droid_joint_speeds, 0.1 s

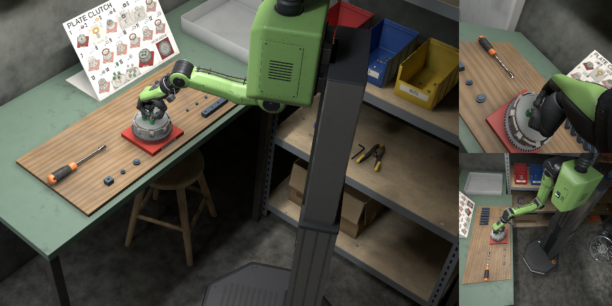R joints -3 6 103 -64 11, 473 -203 964, 0 0 -100, 99 -14 0, 0, tips 18 35 107, 19 56 109, 7 44 75, -10 41 66. Torso joints 931. Base. Camera -66 1304 2317, 13 -71 -69, -98 -21 4

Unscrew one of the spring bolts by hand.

[0.00, 0.00, 0.00, 0.00, 0.00, 1.00, 0.000, 0.000, 0.000, 0.005, -0.004, -0.011, 0.000, 0.000, 0.000, 0.000, 0.000, 0.000, 0.000, 0.000, 0.000, 0.00]
